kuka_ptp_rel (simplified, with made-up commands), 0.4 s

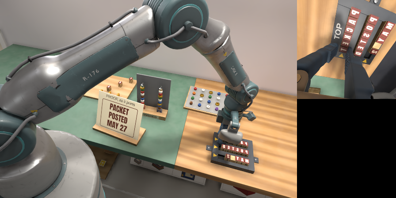R joints 67 59 80 -2 41 -138, 279 -589 32, -3 1 -100, -96 29 3, 25. Torso joints 294. Base. Camera -249 -298 686, 76 0 -65, 2 -100 2

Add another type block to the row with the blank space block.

PTP_REL {A1 0.07, A2 -1.14, A3 0.64, A4 0.01, A5 0.48, A6 -0.08}
GRIP(33.9)
